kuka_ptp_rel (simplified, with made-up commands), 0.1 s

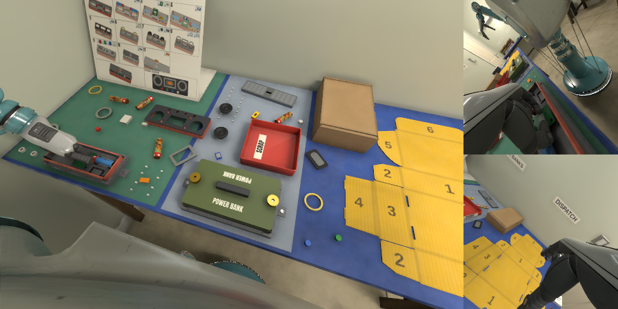R joints -7 75 76 125 95 -112 22, 314 -453 313, 0 0 -100, 100 0 0, 96, tips 15 -12 123, 21 106 124, 4 106 125. L joints 89 104 -104 97 130 -69 -114, 294 494 16, 11 0 -99, -1 100 0, 8, tips 18 -30 107, 18 -62 108, 6 -44 63. Torso joints 250. Base. Head 18 57. Camera 158 22 469, 52 17 -84, 31 -95 0

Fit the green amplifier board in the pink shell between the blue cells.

L: PTP_REL {A1 0.03, A2 0.08, A3 0.16, A4 0.08, A5 -0.05, A6 -0.14, A7 0.13}
L: GRIP(12.3)
L: SET_thumb({thumb_x 0.0, thumb_y 1.4, thumb_z -0.1})
L: SET_index({index_x 0.0, index_y -1.3, index_z 0.0})
